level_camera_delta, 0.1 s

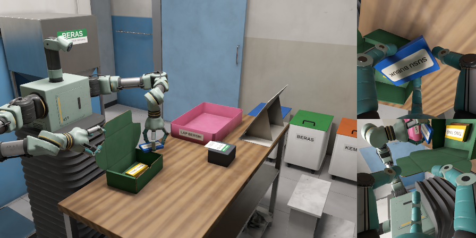R -325 543 1123, 45 31 84, -65 75 6, 60, tips 0 -38 146, 33 19 147, -33 18 146. L -112 694 1367, 0 100 0, 89 0 45, 70, tips 0 38 146, 40 -22 146, -40 -22 146. Base. Camera 1664, 0 38 93, 100 -1 0

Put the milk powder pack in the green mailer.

R490485512506491483499i500500499m500500500 L471503471500477500485t500499500i480502496m521502496 B500500500
